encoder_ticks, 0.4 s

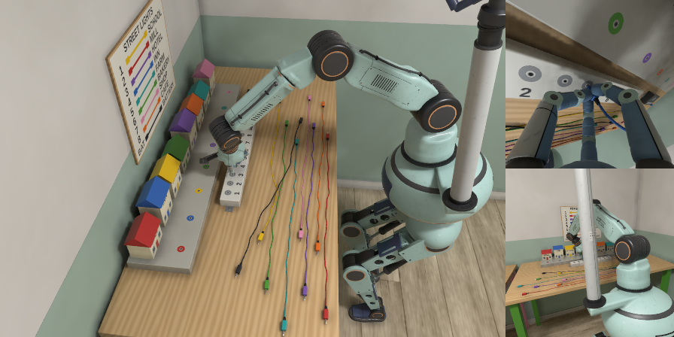R joints -16 44 78 -35 60 127, 552 48 817, 2 -47 -88, 0 -88 47, 4, tips 0 -5 142, 13 4 145, -12 4 145. Torso joints 211. Base. Camera 329 1078 1790, 11 -71 -69, -99 -13 -2
1866,2551,2939,1646,2730,3493,4,0,-5,142,13,4,145,-12,4,145,211,0,0,2048

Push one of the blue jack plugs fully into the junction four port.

1962,2496,2987,1913,2606,3246,12,0,-9,142,14,5,145,-14,6,145,211,0,0,2048
